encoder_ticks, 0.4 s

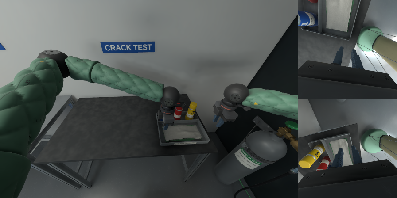R joints 73 85 -80 136 -97 86 -39, 502 -421 208, 0 0 -100, -100 0 0, 26. L joints 96 16 -103 124 88 -77 17, 501 -121 206, 0 0 -100, -100 -1 0, 25. Torso joints 750. Base. Camera 147 -11 699, 77 -4 -64, -6 -100 0
2878,3016,1133,3594,948,3029,1601,26,3144,2235,876,3456,3052,1170,2244,25,750,0,0,2048

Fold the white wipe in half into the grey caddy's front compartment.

done
